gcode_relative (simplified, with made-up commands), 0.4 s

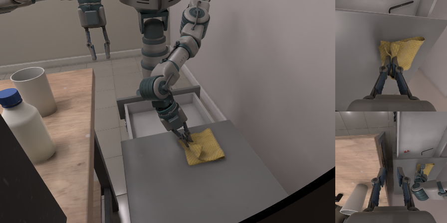R 388 -264 873, 15 -2 -99, 5 100 -1, 30. L 611 -46 628, 19 41 -89, -3 91 41, 2. Camera 1078 -239 1139, -76 21 -61, 29 96 -3

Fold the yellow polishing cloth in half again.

T2 G91 G1 X2.6 Y-2.1 Z-0.8 A-3.0 B0.8 C0.0 S17.4
